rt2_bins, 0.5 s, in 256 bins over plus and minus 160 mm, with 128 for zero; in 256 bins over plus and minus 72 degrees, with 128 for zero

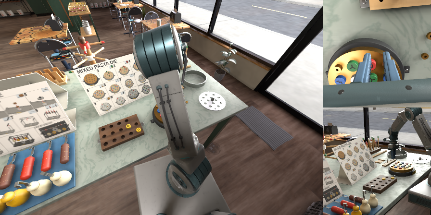R 513 -79 103, -1 0 -100, 15 -99 -1, 20. Camera -3 127 627, 61 -19 -77, -30 -95 0

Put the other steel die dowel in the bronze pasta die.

0 201 96 122 128 128 128 208
